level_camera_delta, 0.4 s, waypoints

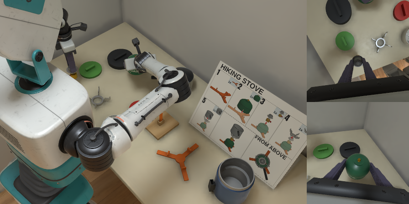R -79 1089 1125, -18 70 69, 97 0 25, 89. L -357 1054 1069, 0 100 1, 44 1 -90, 34. Base. Camera 1976, 0 77 64, 100 0 0

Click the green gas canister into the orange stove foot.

R435490419500486500487 L517410499499506500488 B500500500
